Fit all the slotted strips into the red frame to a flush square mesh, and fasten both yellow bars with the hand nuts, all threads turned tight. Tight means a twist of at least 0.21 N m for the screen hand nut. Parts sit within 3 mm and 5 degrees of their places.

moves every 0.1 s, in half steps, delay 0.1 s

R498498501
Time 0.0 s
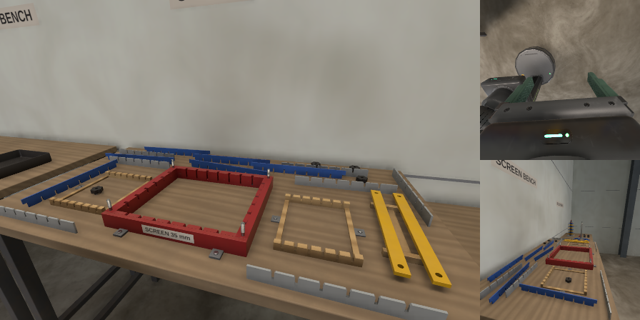C521 R501510191500600500579500439110e412426203

B503500501
B509500504
B518499508
B528499512
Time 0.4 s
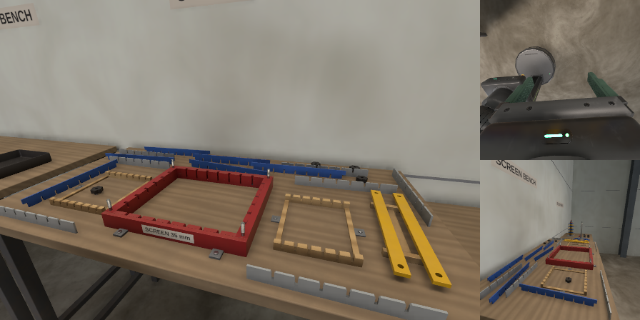C521 R502510195500600500580500440110e415426206

B537499516
B545499519
B552499522
B558499524
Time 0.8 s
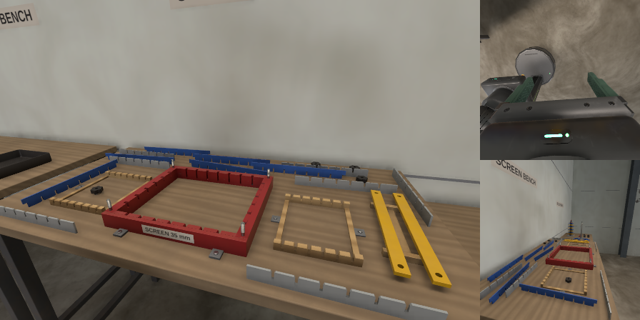C521 R514510217500600500583500445110e425426222

B563499527
B566499529
B569500530
R498500501 B570500530
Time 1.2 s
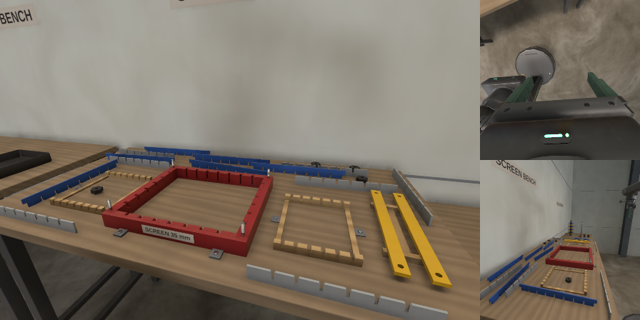C521 R528510251500600500588500452110e439426249

B570499530
B569499529
B566499528
B562499527
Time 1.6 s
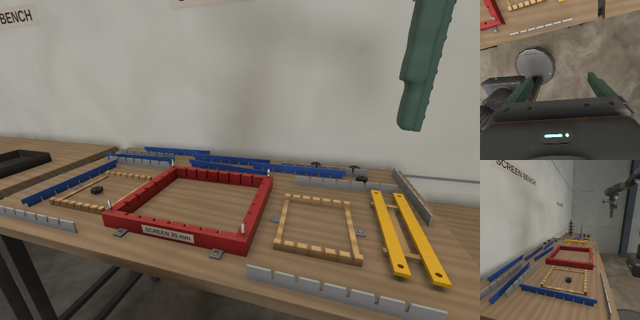C521 R540511287500600500592500460110e452426277

B557499525
B551499522
B544500518
B536500515
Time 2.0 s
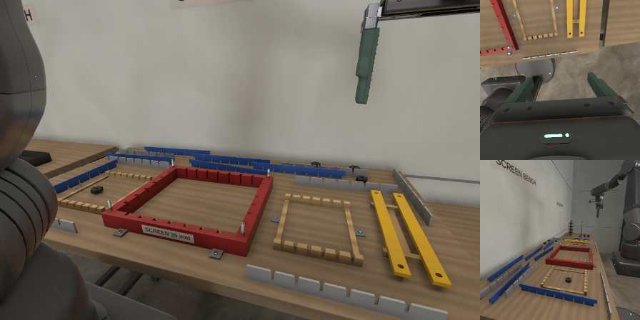C521 R547511316500600500594500466110e459426300

B527499512
B518499508
B509499504
hold
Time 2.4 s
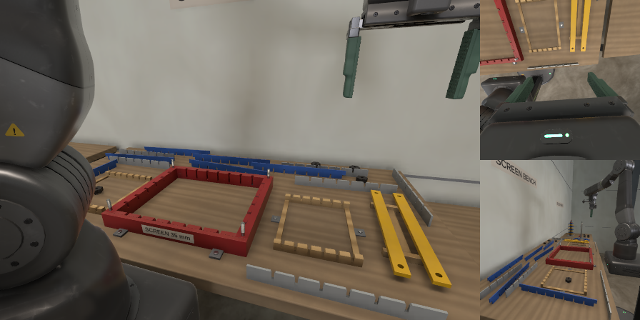C521 R549511327500600500595500468110e462426308

hold
hold
hold
R490514499500512500460
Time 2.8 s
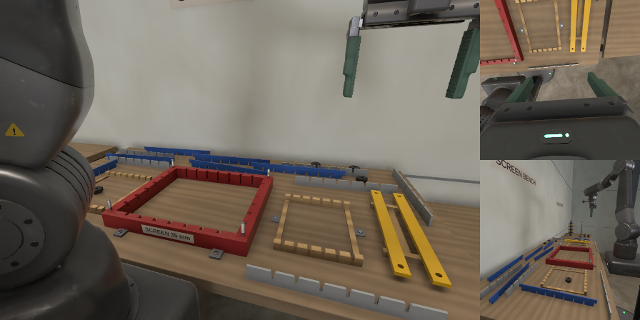C521 R549510326500600500595500468110e462426308

R481532494500528500460
R470560489500550500460
R458586486500570500460
R449606481500586500460
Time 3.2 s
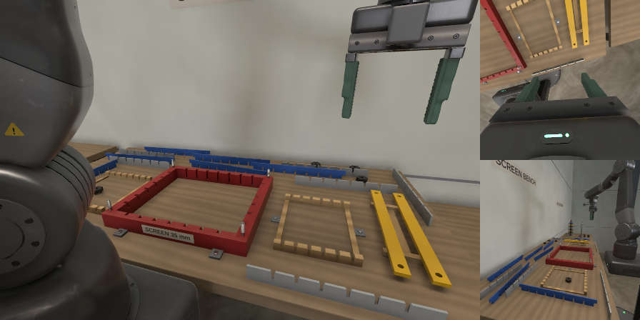C521 R543523324500600500578500438069e461425308

R444614479500594500460
R442618478500596500473
R443618481498596499500
R447616482498592499500
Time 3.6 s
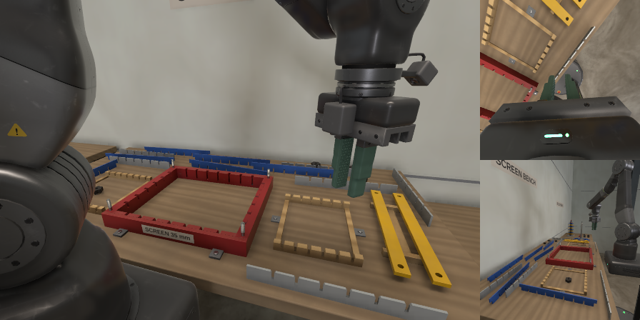C521 R531548320500600500519500402020e465426310

R451614483501584498500
R462604487501564498500
R476588491500542500500
R489562495500520500500
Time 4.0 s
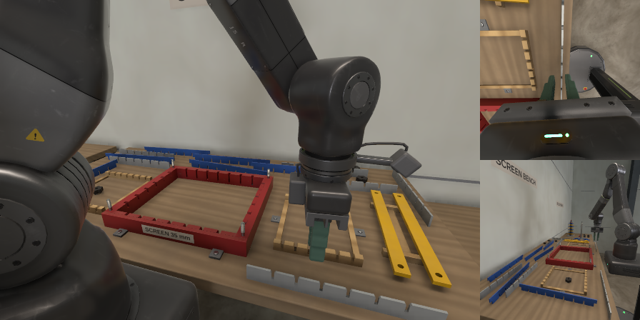C521 R523571317500600500471500404020e479431316

R494538498
R496516499
R498504499500500500500
hold
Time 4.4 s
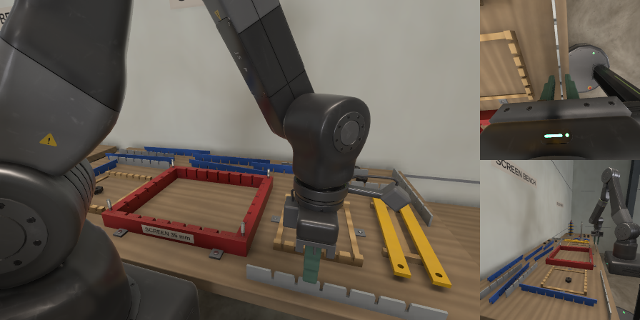C521 R523576317500600500469500405020e483434318

hold
hold
hold
R498498501
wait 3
R498508499
R496520499
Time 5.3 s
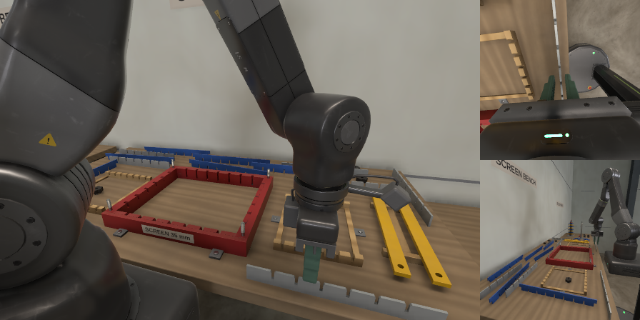C521 R523577317500600500469500405020e484434318

R496530499
R498532499
R498526499
R498520499
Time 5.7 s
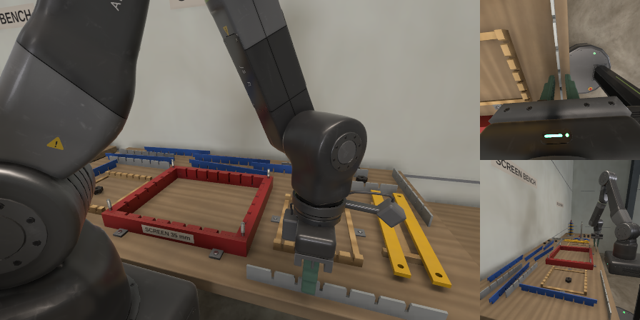C521 R523583317500600500469500405020e490438321

hold
R498502501
hold
R498500499500500500480
hold
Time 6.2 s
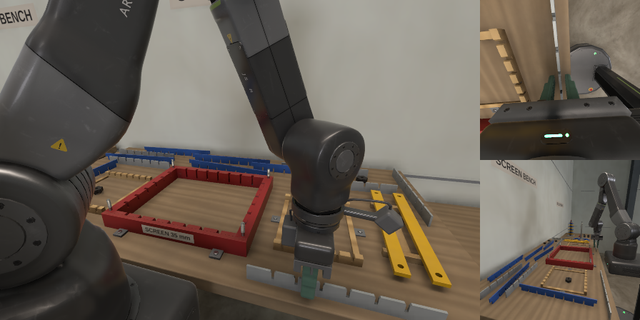C521 R523585317500600500469500405020e492439322

R498498499
hold
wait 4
R498484501
R498464501
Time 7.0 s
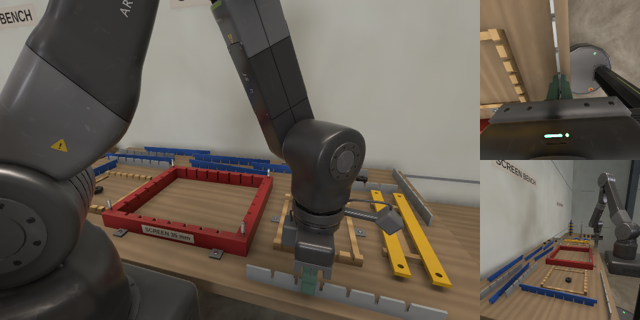C521 R523585317499600500469499405004e491438321

R498436501
R495416503501496498500
R486414519501482498500
R475428543500464500500
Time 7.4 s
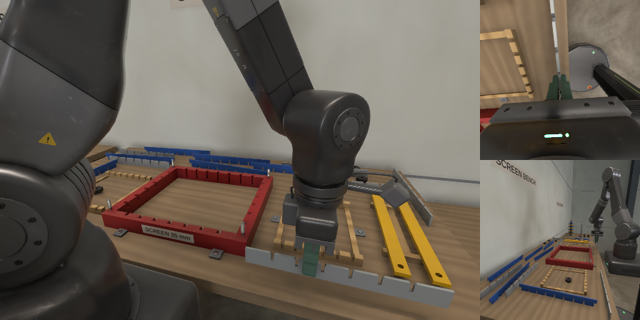C521 R522570318500600500471500404004e474430315

R458454571499440502500
R443476592499420502500
R433492605499408502500
R431498611501404504500
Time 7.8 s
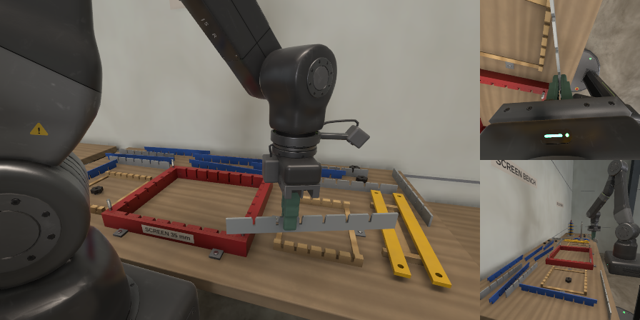C521 R513562334499600499520499402004e462427318

R431500613499402504500
R431502611499404502500
R437508600499412502500
R448516585499424502500
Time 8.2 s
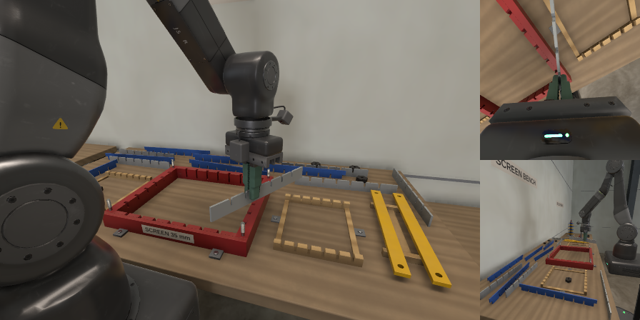C521 R498562357498600496579499439004e457428328

R466530559501448502500
R479540535502470501500
R492536514502486501500
R497524503
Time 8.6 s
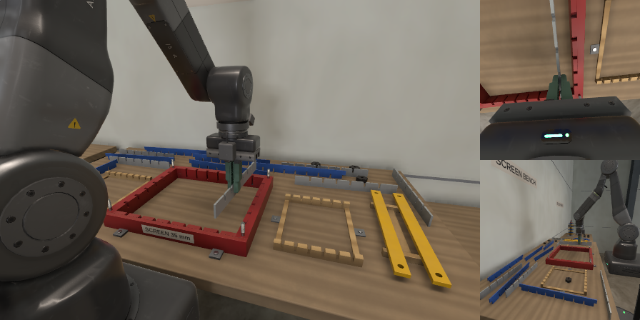C521 R492569369499600495595500469004e458432338

R501512498
hold
hold
hold
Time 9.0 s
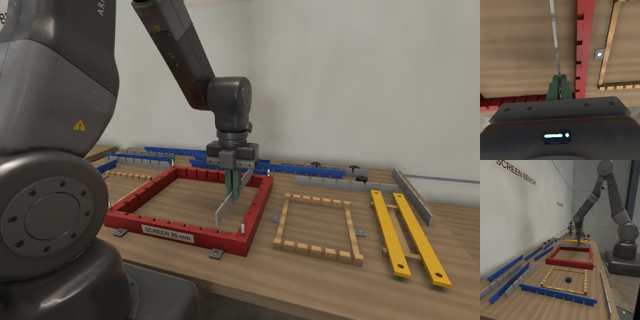C521 R492572369498600496595500470004e459433340

R498500499
R498504499
R500510500
R500512500
R501508504
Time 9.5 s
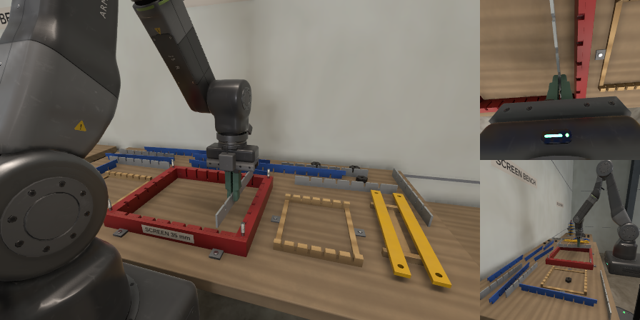C521 R492574369498600496595500470004e460434342

R502502507
R500504506502500499500
R501506502507500498500
R499510502507500498500
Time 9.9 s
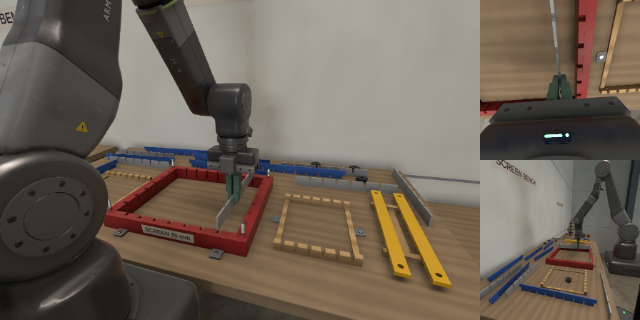C521 R492575369499600497595500469004e461434343

R500512500507500498500
R500520500
R498528499
R498524499
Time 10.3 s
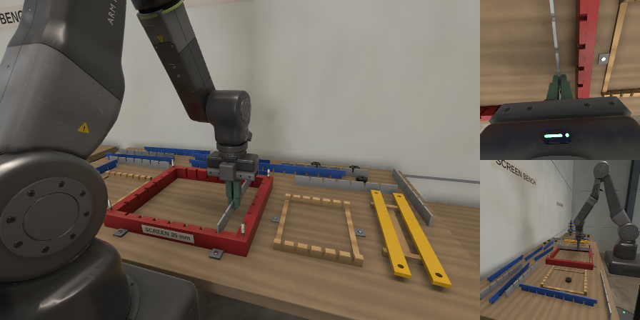C521 R492580369500600500595500470004e463436346

R498518499
R498512499
R498506499
R498502499
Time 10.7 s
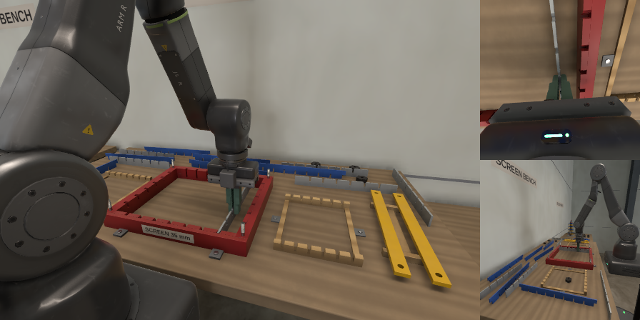C521 R492583369500600499595500470004e464438349

R498500499502500499500
hold
hold
R498502499502500499516
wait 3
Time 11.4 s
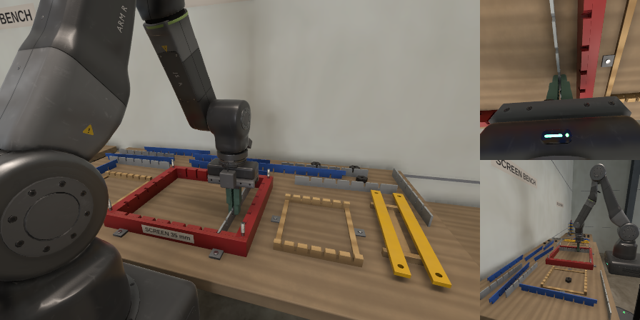C521 R492583369500600499595500470007e464438349

hold
hold
hold
hold
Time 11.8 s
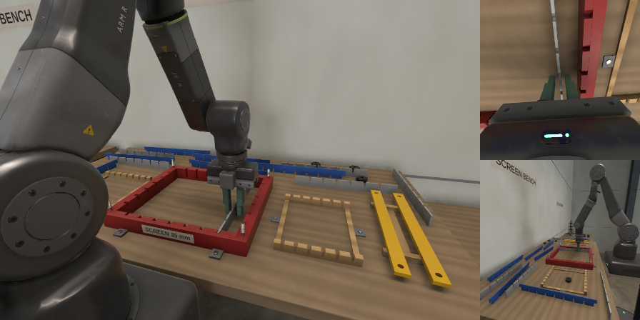C521 R492583369500600500595500470020e464438350

hold
hold
R501500498
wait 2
R499498498
hold
R499496498
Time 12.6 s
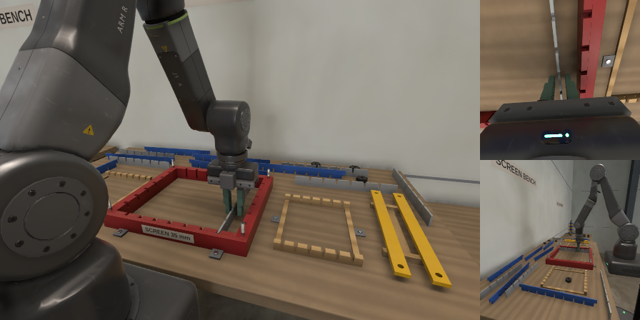C521 R492583369500600500595500470020e464438349

R499486498
R500472500
R504450501500502500500
R511434505500508500500
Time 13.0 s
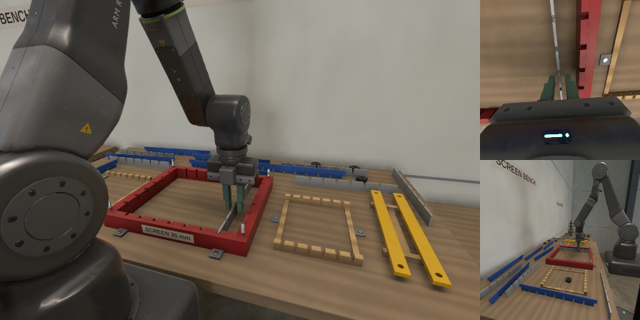C521 R492577369500600500595500469020e462435344

R533436516500522500500
R557450532500536500500
R584472546500552500500
R600488555500564500500
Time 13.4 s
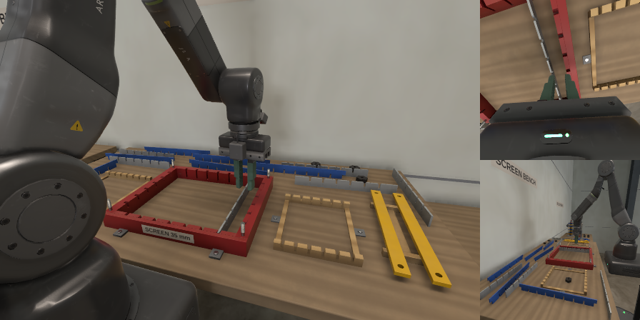C521 R504566376500600500584500446020e463433339

R611498560500570500500
R613500561500572500500
R613500561500572500500
R613498561501572498500
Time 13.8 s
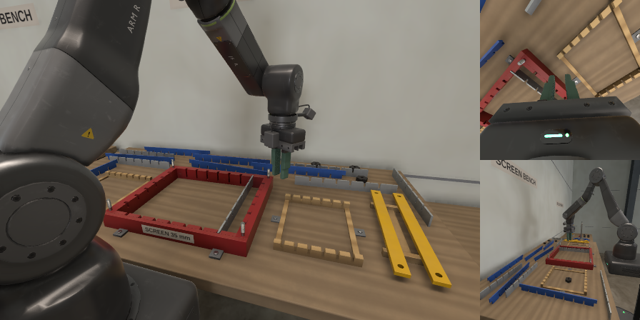C521 R528566389499600500545500411020e477442348

R613498561501572498500
R611500560501570498500
R604506556501566498500
R590516550501558498500
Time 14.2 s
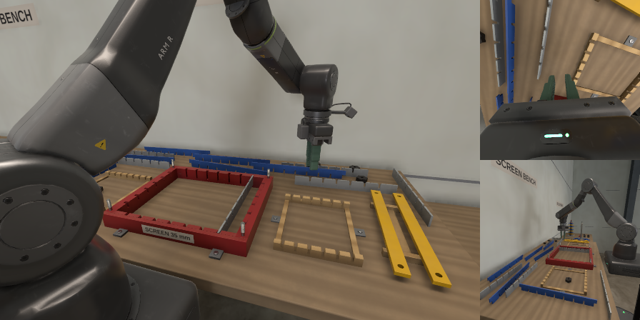C521 R553567402500600499495499400020e491455357

R564528536502542499500
R541538525502528499500
R517534511501514498500
R504528501
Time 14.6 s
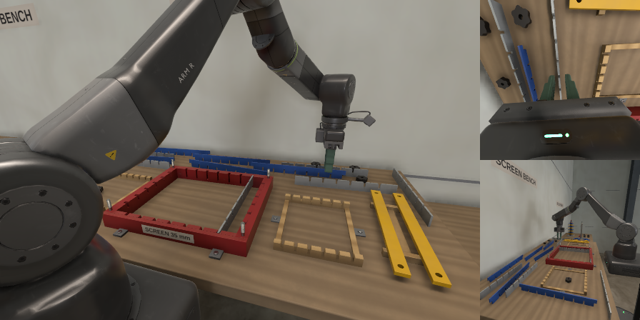C521 R563574407500600499472499404020e499466363

R498512499
hold
R498498499
hold
R499500498
R503506497
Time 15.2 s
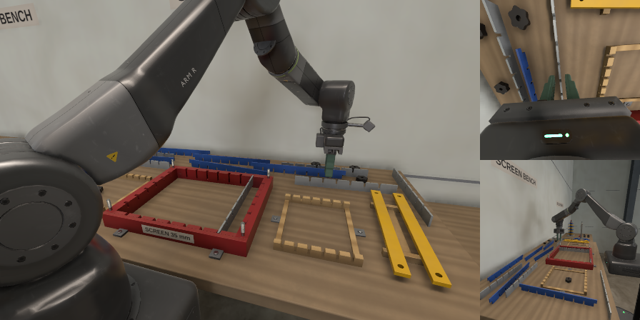C521 R563576407500600500472500404020e499467363

R509514497
R507526496
R502532499
R498528499
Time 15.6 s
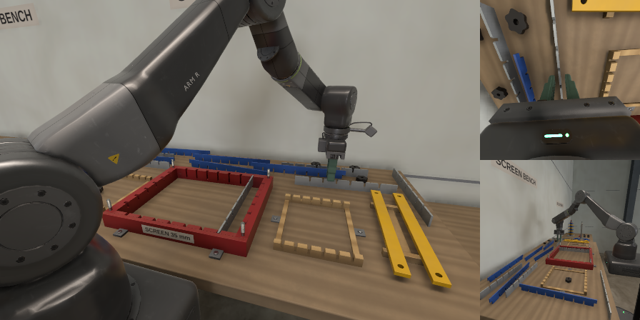C521 R565582407500600500472500404020e501470364

R496520499
R496510499
R498502499
hold
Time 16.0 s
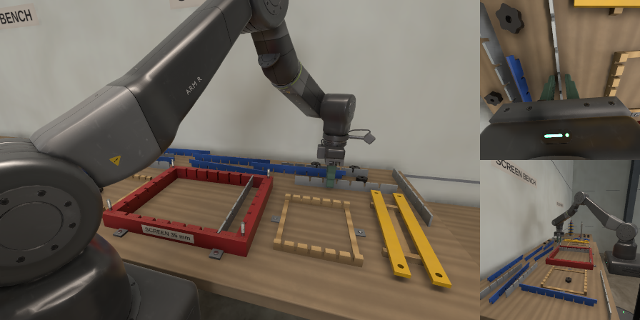C521 R565585407500600500472500404020e502472365

R498498499500500500480
hold
hold
hold
hold
